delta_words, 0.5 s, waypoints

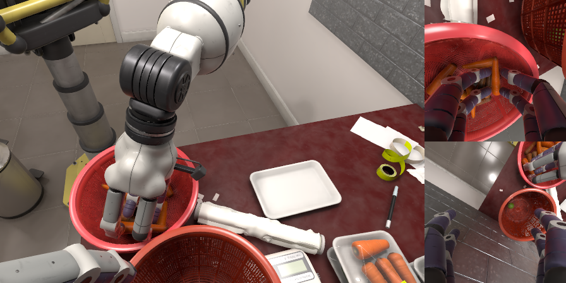R -144 305 -35, 0 100 0, 66 0 75, 202, tips 30 -117 235, 29 116 235, -29 116 235, -29 -116 235. L -150 555 235, -22 93 -28, -14 -32 -94, 21, tips 29 24 234, 29 -23 234, -29 -23 234, -29 24 235. Camera 1353, 2 76 65, 100 -3 0

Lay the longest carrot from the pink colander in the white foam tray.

R right 0 L down 1 close 5t500498500i500500501m500507501r500492500
